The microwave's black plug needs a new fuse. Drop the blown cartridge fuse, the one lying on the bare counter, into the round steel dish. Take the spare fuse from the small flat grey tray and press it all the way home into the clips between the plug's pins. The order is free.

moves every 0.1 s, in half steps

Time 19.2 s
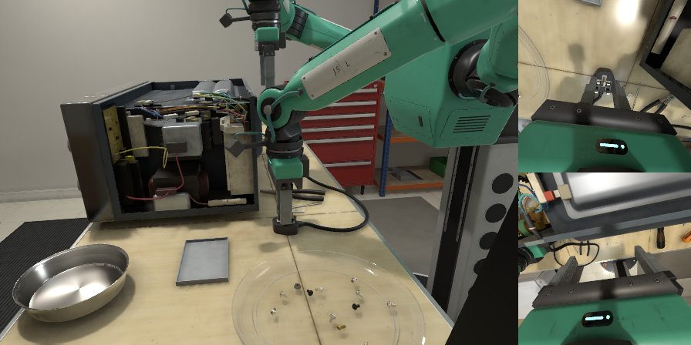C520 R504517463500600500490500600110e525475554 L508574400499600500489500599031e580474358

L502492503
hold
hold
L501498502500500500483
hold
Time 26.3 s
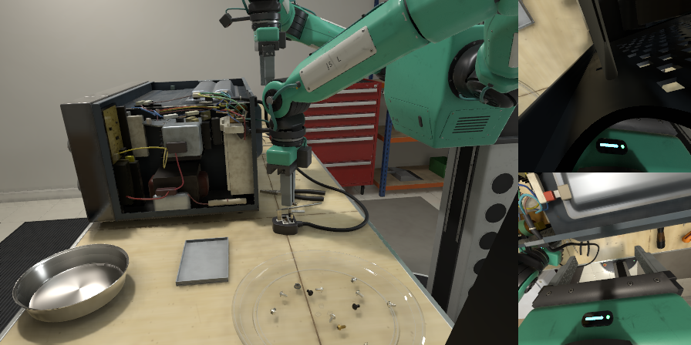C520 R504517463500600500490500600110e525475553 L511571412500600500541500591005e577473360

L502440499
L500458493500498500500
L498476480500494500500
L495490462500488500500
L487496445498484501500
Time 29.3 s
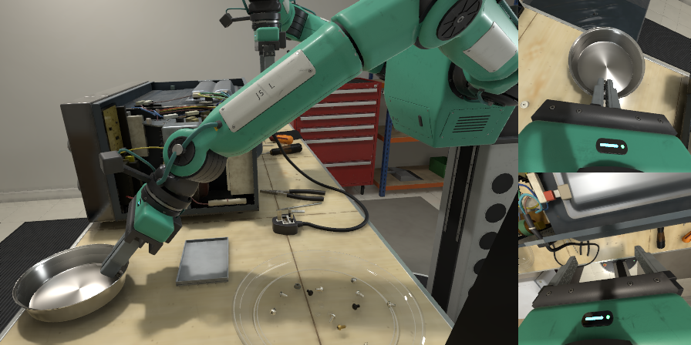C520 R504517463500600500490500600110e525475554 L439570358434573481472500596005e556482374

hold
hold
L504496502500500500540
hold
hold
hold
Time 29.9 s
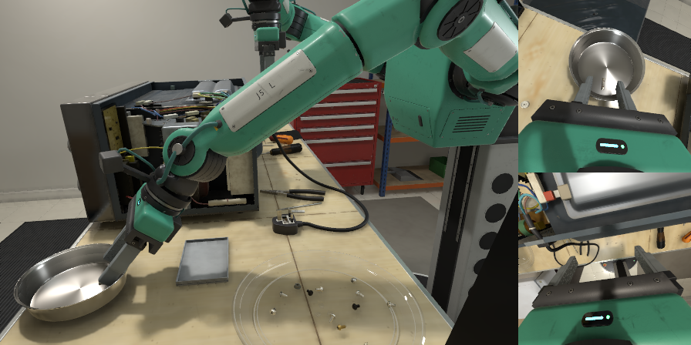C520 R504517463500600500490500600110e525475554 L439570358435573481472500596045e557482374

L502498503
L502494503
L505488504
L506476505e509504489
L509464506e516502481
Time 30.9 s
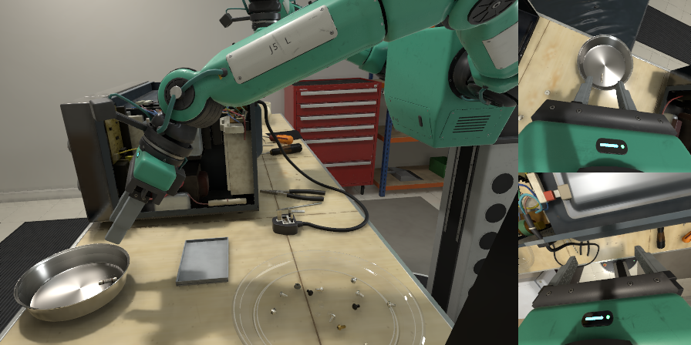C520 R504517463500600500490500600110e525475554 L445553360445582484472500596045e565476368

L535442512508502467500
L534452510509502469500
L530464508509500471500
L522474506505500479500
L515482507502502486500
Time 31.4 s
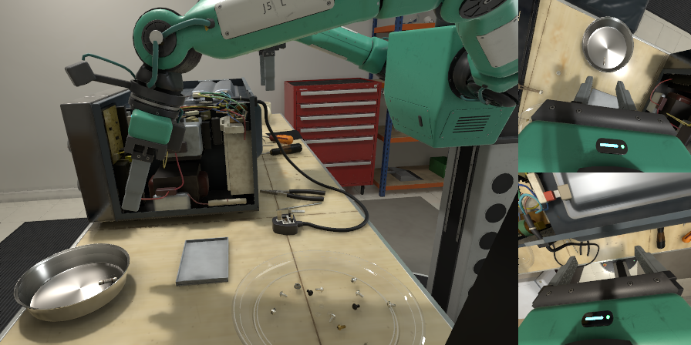C520 R504517463500600500490500600110e525475554 L452543362465593490472500596045e565474370

hold
L505496504
hold
hold
hold
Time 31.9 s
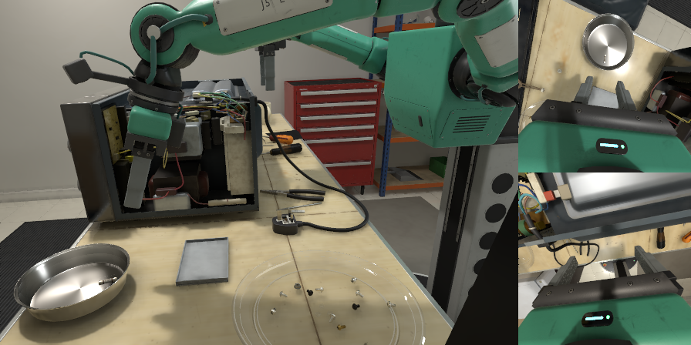C520 R504517463500600500490500600110e525475554 L453543362467594491473500596045e564474370

hold
hold
hold
hold
hold
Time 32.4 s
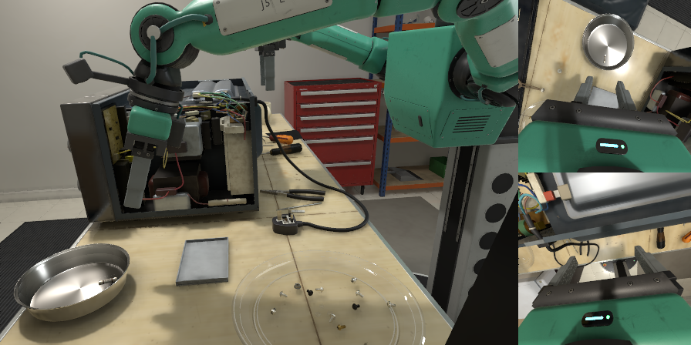C520 R504517463500600500490500600110e525475554 L453543362467594491473500596045e564474370

done
